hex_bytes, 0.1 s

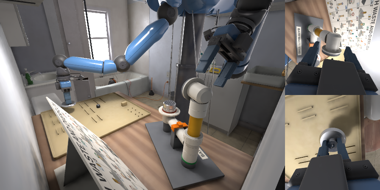R -438 336 712, -3 100 -3, -58 1 81, 26. L 189 97 361, -49 82 -30, -81 -56 -20, 70. Base. Camera 1268, 0 39 92, 100 1 0

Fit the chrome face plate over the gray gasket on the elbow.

8886FC7648348A2810FFF800800800800800800416800800800
